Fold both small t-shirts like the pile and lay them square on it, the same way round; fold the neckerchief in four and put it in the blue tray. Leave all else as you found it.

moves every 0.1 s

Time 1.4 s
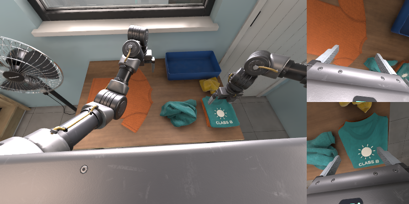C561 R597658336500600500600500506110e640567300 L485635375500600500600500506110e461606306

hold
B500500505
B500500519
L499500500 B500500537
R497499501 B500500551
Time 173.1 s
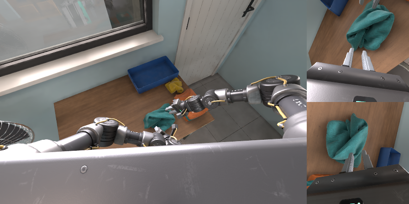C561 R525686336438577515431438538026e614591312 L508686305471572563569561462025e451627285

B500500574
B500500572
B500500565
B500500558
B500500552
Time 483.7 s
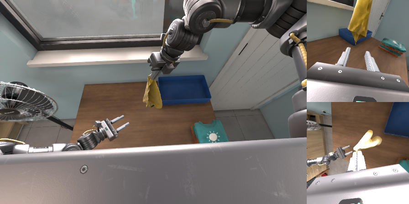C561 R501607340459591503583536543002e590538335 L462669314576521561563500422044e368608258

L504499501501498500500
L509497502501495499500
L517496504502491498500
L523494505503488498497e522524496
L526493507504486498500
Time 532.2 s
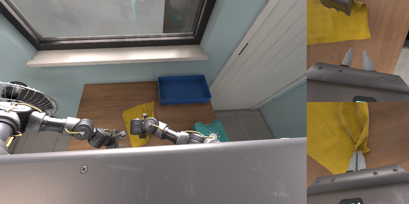C561 R490708304517598512599484498003e550636271 L455699287530595507507505400029e378599288

R499502500
hold
hold
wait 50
R500500500500500500504
hold
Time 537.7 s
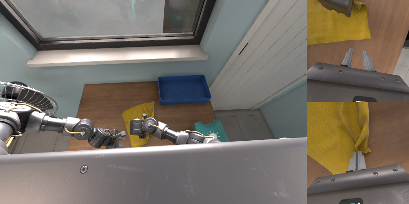C561 R490708304516598512599484498003e550636271 L455699287530595507507505400029e378599288

R500500500500500500507
hold
R500500500500500500506 Le501499502
L501499500500499500500
R500499500500500500504
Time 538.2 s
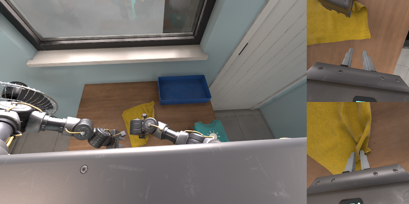C561 R490709304516598512599484498015e549636271 L455699287530595507507505400029e378599289

R500496500 L501500500
R500493500 L502501499500499501500
R501487500 L503500499
R501482500500499500504 L504500499500498501500
R501483499500495501500 L504500500500498501500
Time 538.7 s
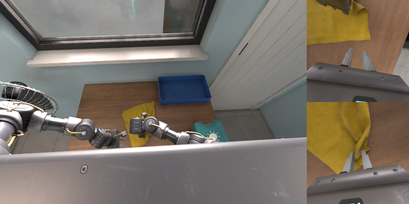C561 R490703304516598512599484499023e550637269 L456699287529595507509505401029e379600289

R502487500500489502500 L504501499500497501500
R505491501500484503500 L505501499500497502500
R507494502500482504504 L506501498499496502500
R508495501500481505500 L508501499499496502500
R509495502500481505500 L508501499499497502500
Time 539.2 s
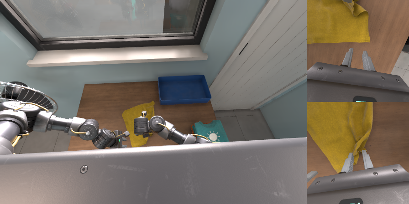C561 R492699305507599515596490525027e556639266 L459700286526596508515504401029e383602290

R508496502500481504500e514502498 L507501499500497502500
R508497502501482504500e513501499 L507501499500496502500
R507497502500482505500e513501498 L506501499500496502500
R507498501500481505503e512502496 L507501499499496502500
R507498501500481504500e511501497 L507501499499496502500
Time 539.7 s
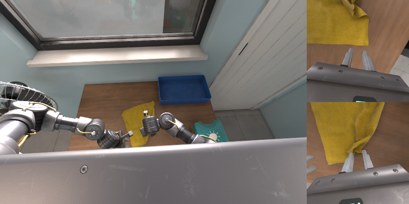C561 R496697306494599515585497552027e564639264 L462700286523597509520505402029e388605292

R506498501500481504500e510501498 L507501499499496502500
R506498501500481504500e509500500 L507501499500497502500
R506498502500481505500e509500503 L507501499500496502500
R506498502500481505500e510499505 L507501498499496502500
R507498502500482504500 L507501499499496502500
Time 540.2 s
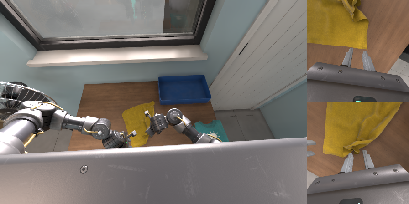C561 R499696307481597511561503579030e569639265 L466701285519598510528504404029e393607294

R506499501500483504500 L506501499499497502500
R505499501500486504500 L506501499500497502500
R504500501500488503500 L504501499500498501500
R503500501500491502500 L504500499500498501500
R501500500500494501500
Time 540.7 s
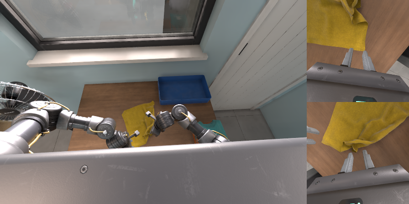C561 R501696307473596506540505592030e573638269 L468701285516598510532504405029e398609295

R501500500500496501500 L501500500
Le502498503
hold
hold
hold
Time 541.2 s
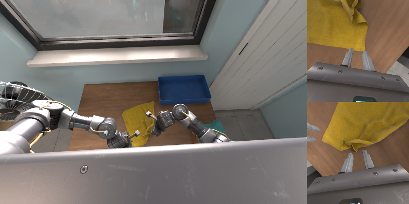C561 R502696307472596505536506593030e574638269 L468701285515598510532504406029e399609296

B500500505
B500500519
L500500499 B500500537
R498500500 B500500549
B500500552
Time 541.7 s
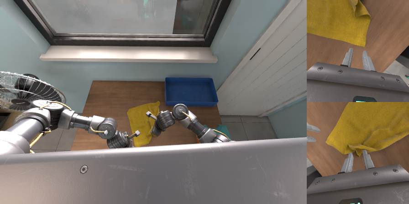C561 R501696307472596505536506593030e574638269 L468701285515598510532504406029e398609296

B500500545
L500500500 B500500530
hold
R503500500
hold
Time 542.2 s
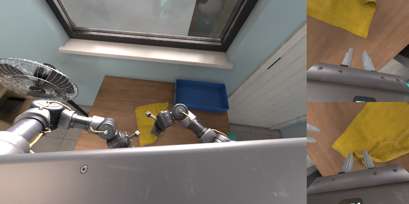C561 R501696307472596505536506593030e574638270 L468701285515598510532504405029e398609296

hold
L500500500
R499499500
hold
hold
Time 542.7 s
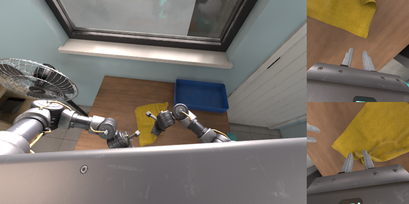C561 R502696307472596505536506593030e574638270 L469701285515598510532504405029e399609296

hold
hold
R499500499500501500500 L499499501500501500500
R499500499500502500500 L499498504500503500500
R498500498499503499500 L498497508500506501500
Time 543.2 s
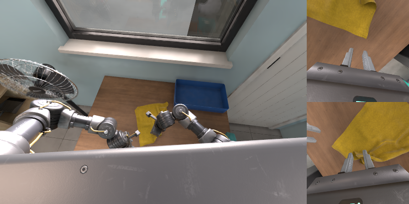C561 R501696307472596505538506592030e574638269 L468701286515598510531504405029e399609296

R498500497499505499500 L498496511500508501500
R497500495499507498500 L497495515501512501500
R495500494498508498500 L496494518501515502500
R494500493498510498500 L496493521501517502500
R495501493498511497500 L496493523500518502500
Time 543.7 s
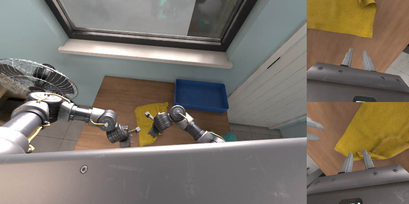C561 R500696305476597506549507587030e570639266 L467698293515599507509506401029e399603302

R494501493498511497500 L496494525500519503500
R494501493498511497500 L497495525501519503500e509482518
R494501492498511498500 L498496525501519502500
R494501492498511498500 L500496524501519502500
R494501492498511497500 L500497524500519502500
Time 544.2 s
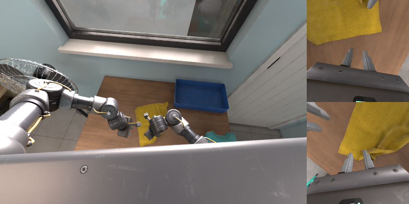C561 R497696301481598507565507576030e563640261 L465696306512599504476507403029e403595310

R494501493498511497500 L501498524500520503500
R494502493498511497500 L501499525501520503500
R494502492498511498500 L502499525501519502500
R494502492498511498500 L503500524501519502500
R494502492498511497500 L503501524501519502500e519489512
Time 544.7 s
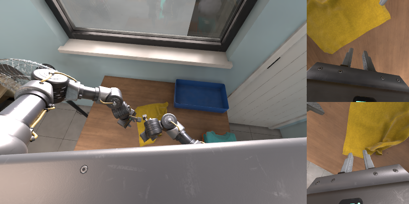C561 R494697297487599506578507563030e559641257 L466695317510600501447506415029e410589316

R494503493498511497500 L504502524501519502500
R494503493498511498500 L504503526501519502500
R494504492498511498500 L505504525501519503500
R494505492497511497500 L505505525501519503500
R494505492497511497500 L506506525501519502500
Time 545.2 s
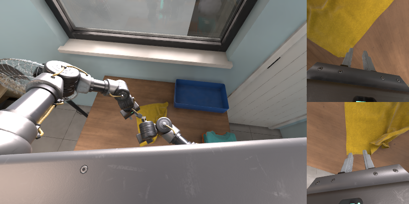C561 R490699293493600504590504544030e555640255 L468697331505600500419504441029e421585321

R493505492498511498500 L506507524501519502500e521504501
R493505492498511498500 L506507523501518502500e521506499
R495504494499509498500 L506507521501516502500e521506499
R496504495499508498500 L505506518501514502500e518507498
R497503496499506499500 L504505514500511502500e515507497
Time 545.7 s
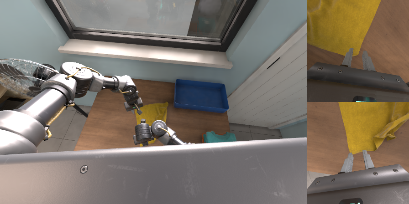C561 R488702290498600502596502528030e553640256 L471701342502600500405501467029e432588321

R497502497499504499500 L503503509500507501500e511504498
R498501497499502499500 L503502506501504500500
hold
hold
R500500500 L500500500500500500500
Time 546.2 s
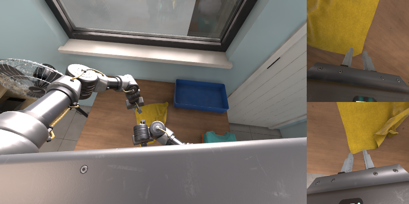C561 R487702289499600500597501524030e552640256 L472702345501600500403501474029e435589320

hold
hold
R499503499500501500500 L500503503
R497506498500502500500 L500506505
R496510498500503500500 L500510507
R497513498500503500500 L500513507500500501500e512515492
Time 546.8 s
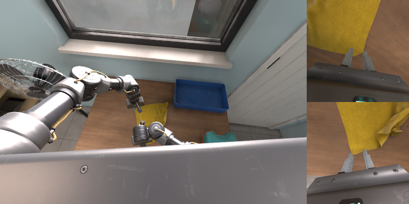C561 R486705288499600500598501521030e552640258 L472705347501600500403501474029e437591319

R498514499500503499500 L500515505
R499514499 L501515503
R499512499 L500512501
R500510500 L500510500
R500506500
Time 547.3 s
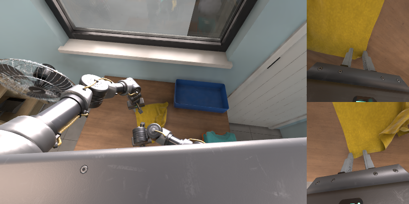C561 R485711288500600500598500519030e553639262 L472711348500600500403500474029e443597315

L500502500
hold
hold
L500501500
R500502500 L500502500
R500503500 L500503499
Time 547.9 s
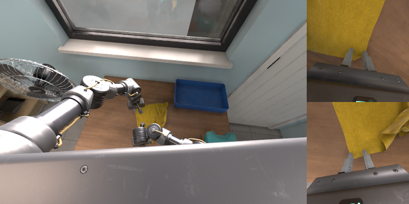C561 R485712288500600500598500519030e553639263 L472712348500600500403500474029e444598315

R500503500500501500500 L500503500
R500503500 L500503500
R500504500 L500503500
hold
R500503500
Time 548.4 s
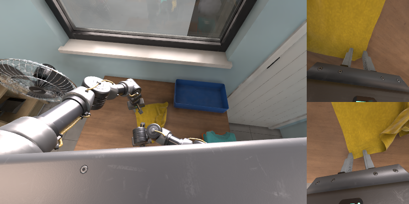C561 R485713288500600501598500518030e553639264 L472712349500600500403500474029e445599315

R500503500499500500495 L500504500500500500496
L500503500
hold
hold
R501502500
hold
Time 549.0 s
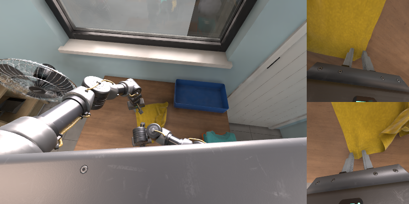C561 R485712288500600500598500518025e552639263 L472712348500600500403500474025e445599315

R501503500500500500495 L500502500500500500495
hold
hold
L500503500
R500503500500500500496 L500503500500500499496
hold
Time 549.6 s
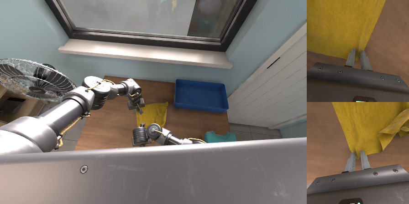C561 R485712288500600500598500518017e553639263 L472712349500600500403500474017e445599315

L499503500
hold
R501503500500500500496 L499503500500500500496
hold
hold
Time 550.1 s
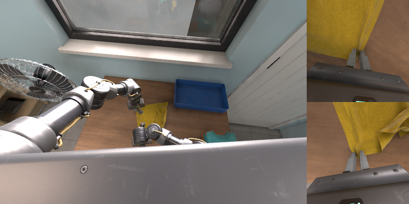C561 R485712288500600501598500519013e553639264 L472712348500600500403500474013e445599315

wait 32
L500503500
hold
R501504500
hold
R501503500
hold
hold
hold
hold
hold
hold
hold
hold
hold
hold
R501503500499500500496 L500503500500500500496
hold
hold
hold
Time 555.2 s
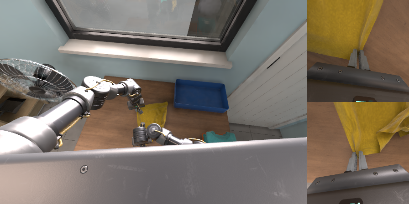C561 R485712288500600500598500519008e553639263 L472712348500600500403500474008e445599315

R500503500500500500497 L500503500500500500497
hold
R501503500500500500505 L500503500500500500505
hold
R500503500500500500495 L500503500500500499495
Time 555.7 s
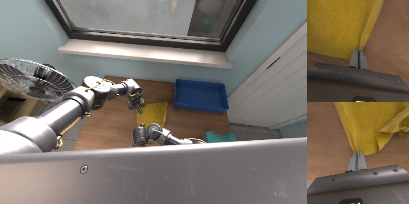C561 R485712288500600500598500519005e553639263 L472712349500600500403500474004e445599315

hold
hold
hold
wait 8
Re500499505
Re499497513
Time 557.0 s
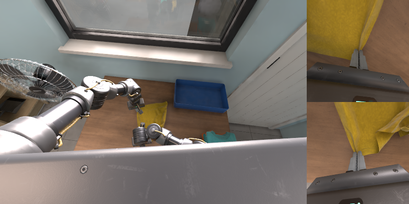C561 R485712288500600501598500519002e553639264 L472712349500600500403500474002e444599315

Re498494521
Re497493525
Re496491527
Re495490528
Re494488529
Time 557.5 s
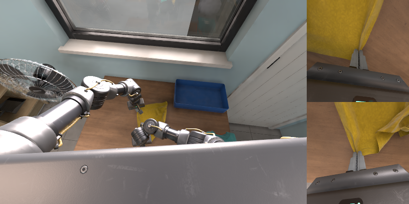C561 R485712288500600501598500519002e551635276 L472712349500600500403500474002e444599315

Re494487529
Re493485530
Re492484530
Re491482529
Re491483525 L499502500
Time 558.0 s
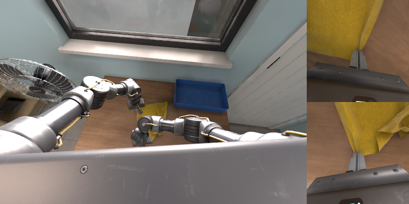C561 R485712288499600501598500519002e547627290 L472712349500600500403500474002e444599315

R501500500 L500500500
R501497500 L500497500
R501491500500499500500 L499490500499499500500
R502484501500497500500 L499484499499497500500
R508479502501493501500e509494512 L495479498499493500500
